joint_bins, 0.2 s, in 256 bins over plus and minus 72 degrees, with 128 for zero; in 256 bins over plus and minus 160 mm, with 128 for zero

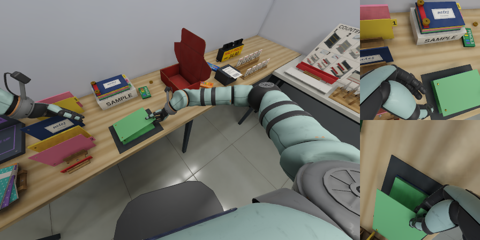R joints 73 44 -83 88 -72 38 -67, 498 30 62, -2 100 -8, 2 -8 -100, 0, tips 13 35 104, 18 44 106, 3 44 105. L joints 46 80 -33 107 125 -82 109, 471 256 179, -23 -79 -56, -63 -32 71, 19, tips 12 -24 104, 18 -55 105, 4 -55 105. Torso joints 232. Base. Camera 141 -19 544, 54 -17 -82, -25 -97 4

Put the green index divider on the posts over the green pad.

127 127 128 127 128 128 127 0 128 128 128 128 128 128 128 128 128 128 128 128 128 128 128 128 60 128 128 128 128 128 128 128 128 128 128 128 128 128
